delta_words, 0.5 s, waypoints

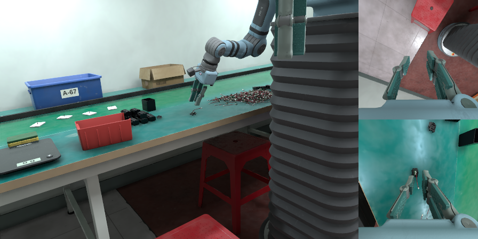R 50 250 1107, -35 89 29, -38 -42 82, 18. L 162 23 426, 0 100 0, 46 0 89, 40. Camera 1068, -2 29 96, 100 8 0

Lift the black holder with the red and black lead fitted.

R left 10 down 36 away 9 tipaway 0 L right 0
